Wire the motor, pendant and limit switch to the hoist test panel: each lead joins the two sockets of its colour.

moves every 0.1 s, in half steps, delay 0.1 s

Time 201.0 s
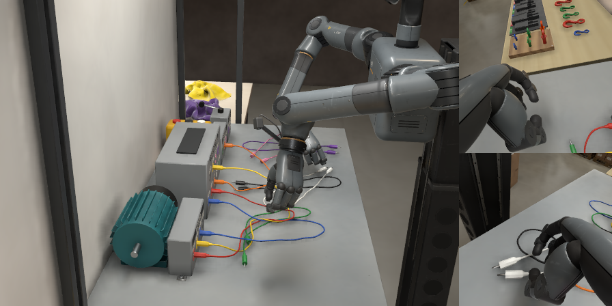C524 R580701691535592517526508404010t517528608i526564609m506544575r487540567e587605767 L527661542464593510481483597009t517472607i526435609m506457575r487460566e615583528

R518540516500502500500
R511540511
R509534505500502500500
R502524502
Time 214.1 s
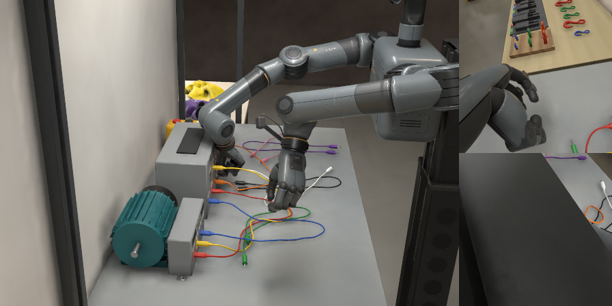C524 R498703666465593505578527557000t505548602i524550610m506545563r486543556e553617698 L528660542463593510481483597009t517472607i526435609m506457575r487460566e615583528

hold
R479510508
hold
R479512510
hold
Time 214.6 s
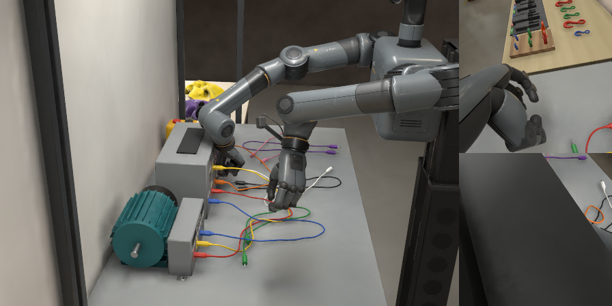C524 R498703666465593504578527557000t505548602i524550610m506545563r486543556e553617698 L529660542463592510481483597009t517472607i526435609m506457575r487460566e615583528

R479510512
R479510514
R479508514
R479506512
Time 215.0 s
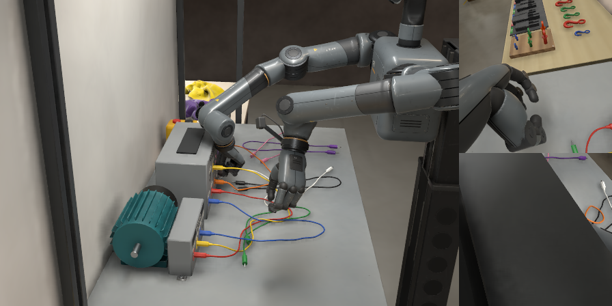C524 R498703666465593505578527557000t505548602i524550610m506545563r486543556e553617699 L528660542463593510481483597009t517472607i526435609m506457575r487460566e615583528

R479506510
R479506508
R479508508
R479508510
hold
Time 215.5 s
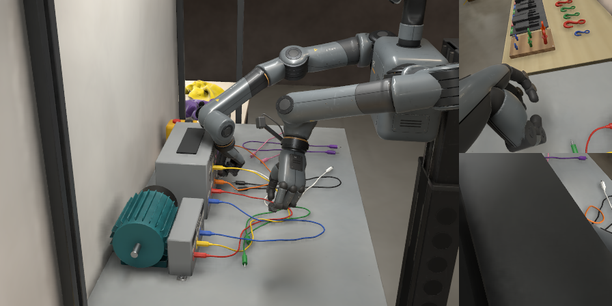C524 R498703666465593504578527557000t505548602i524550610m506545563r486543556e553617698 L528660542463593510481483597009t517472607i526435609m506457575r487460566e615583528

hold
hold
R487506509502496496500
R493504507502488496500
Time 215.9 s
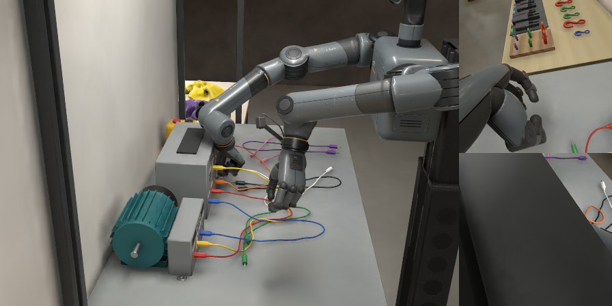C524 R498703666465593504576526559000t505548602i524549610m506545563r486543556e553616699 L528660542463593510481483597009t517472607i526435609m506457575r487460566e615583528

R498502504502486496500
R502500502500488498500
R504500502500494498500
Rt516516491i499478478
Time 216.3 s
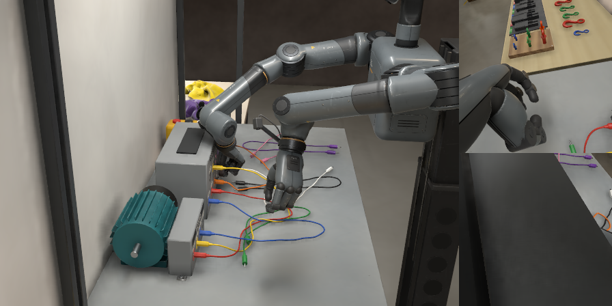C524 R498703666465594501571526565000t505548602i524549611m506545563r486543556e553614701 L527661542464593510481483597009t517472607i526435609m506457575r487460566e615583528

Rt515513494i499481482m500500499
Rt514509497i499484486m500501498r500500499
R500500500t512508498i499487488
Rt511503500i500493492m500500502r500499502
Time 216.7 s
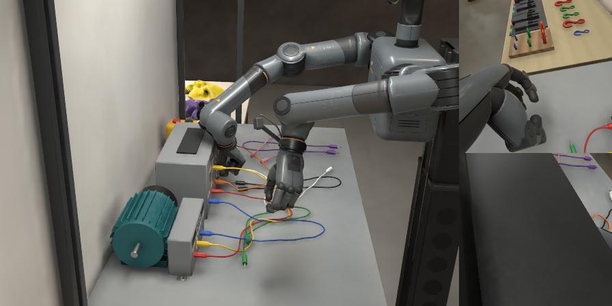C524 R498703666466594501571525565000t504546603i524549611m506546562r486543555e553614701 L527661542464593510481483597009t517472607i526435609m506457575r487460566e615583528

Rt513491503i501506496m500500507r500497506
Rt511484504i501514498m500499508r500497510
Rt511482505i502514498m500499511
Rt510486503i501510499m500498508r500500506
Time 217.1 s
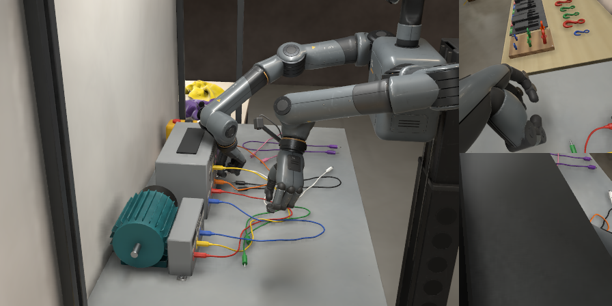C524 R499703666466594501571525566006t510532607i525563610m506545570r487540564e553614701 L527661542464593510481483597009t517472607i526435609m506457575r487460566e615583528

Rt511491501i501505498m500499507r500500503
Rt511492501i500502498m500500505
Rt508495501i500499498m500500502
Rt504505499i499490497m500500498r500500498
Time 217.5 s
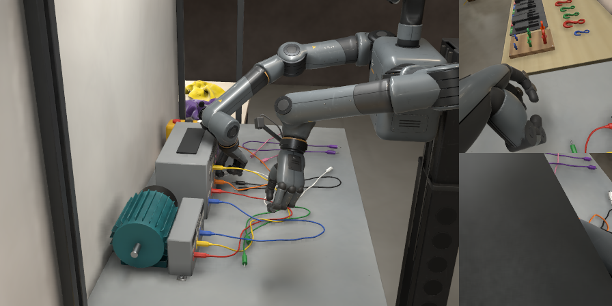C524 R500703666466594501571525566011t515529606i526569609m506544577r487540567e553614701 L528661542464593510481483597009t517472607i526435609m506457575r487460566e615583528

R488498505500502500500t504514495i499482492r500500497
R497498506500494502500t504515494i499481491m500499497
R509500505500484504500t505515494m500500497r500500497
R516502502500480504500t505516493i499486493m500500497r500500497
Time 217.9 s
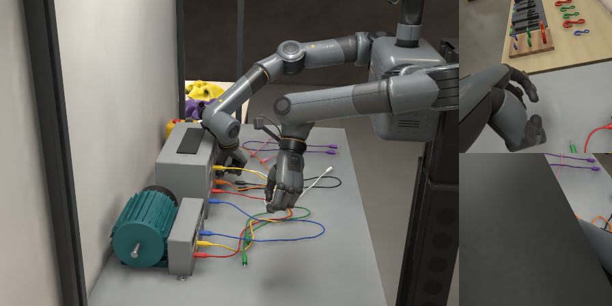C524 R500703666465594500567526570000t516535605i525557605m506544575r487540564e553613702 L527661542464593510481483597009t517472607i526435609m506457575r487460566e615583528

R520502500500478504500t500488504i501511507m500500501r500500503
R522500498502478504500t499487505i501511506m500500502
R520500500502480504500
R510502501500486502500
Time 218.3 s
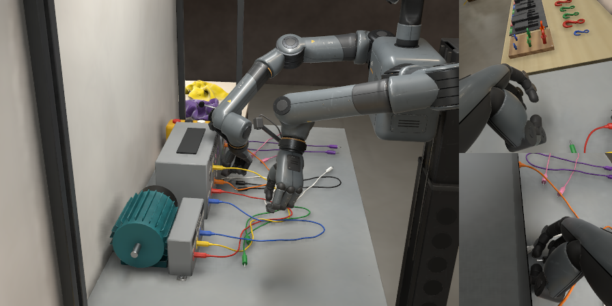C524 R504703666462592495554527580005t518531606i525562608m506544574r487540566e552609706 L527661542464593510481483597009t517472607i526435609m506457575r487460566e615583528

hold
hold
hold
hold
R502500500
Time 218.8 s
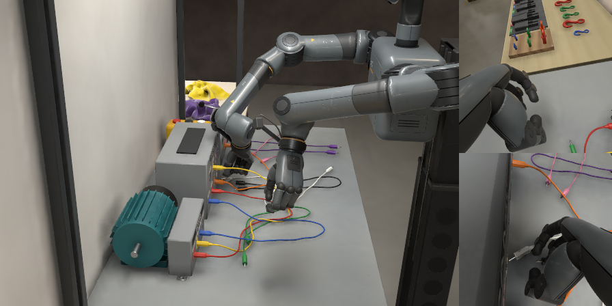C524 R505704666462592493550527582009t517528607i526564609m506544575r487540567e552607707 L527661542464593510481483597009t517472607i526435609m506457575r487460566e615583528

Rt500505500i499495500
hold
Ri499495500
Ri499495500
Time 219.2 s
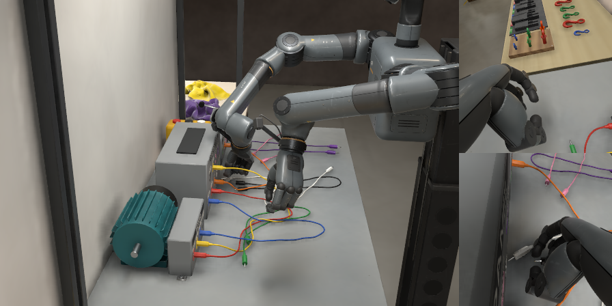C524 R505704666462592493550527582003t517532607i525560609m506544575r487540567e552607707 L527661542464593510481483597009t517472607i526435609m506457575r487460566e615583528

Rt500501500i499495500
Rt500502500i499495500
Rt500503500i499495500
Rt500504500i499495500
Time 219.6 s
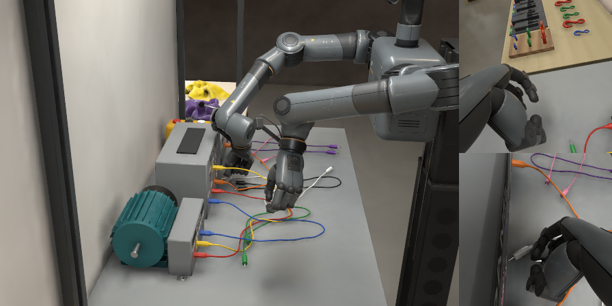C524 R505704666462592493550527582000t517534607i525554609m506544575r487540567e552607707 L527661542464593510481483597009t517472607i526435609m506457575r487460566e615583528

Rt500504500
Rt500504500
Rt500504500
Rt500504500
Rt501502499i500497498
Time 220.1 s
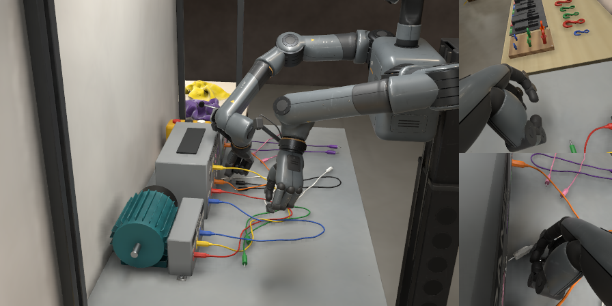C524 R505704666462592493550527582000t517539608i524551609m506544575r487540567e552607707 L527661542464593510481483597009t517472607i526435609m506457575r487460566e615583528

Rm500500498r500500498
Rm500500497r500500497
hold
Rm500500497r500500497
Rm500500497r500501498
Rr500501498
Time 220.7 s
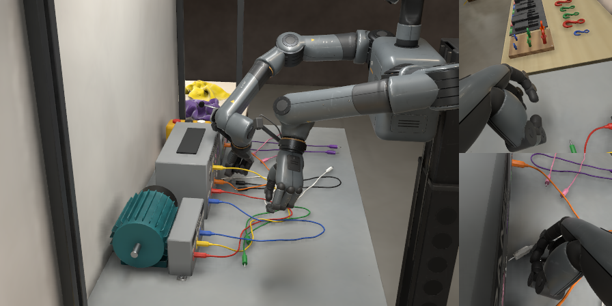C524 R505704666462592493550527582000t517539608i524550609m506544571r487540563e552607707 L527661542464593510481483597009t517472607i526435609m506457575r487460566e615583528

hold
hold
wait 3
R526484498t500501499i500500499
R554466495500502500500t500496500i501506500m500500502r500499502
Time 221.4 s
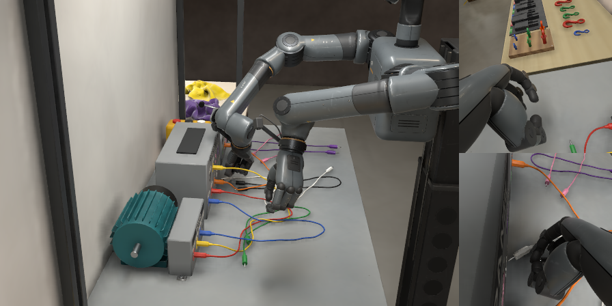C524 R507702666462592493550527582000t517539608i524550609m506544569r487541562e552606708 L527661542464593510481483597009t517472607i526435609m506457575r487460566e615583528

R574452497502512500500t500490501i501513500m500500505r500499504
R588448500504526500500t500489501i501513500m500500505r500499505
R591462509504544500500t500492500m500500504e504470518
R588482516506560497500
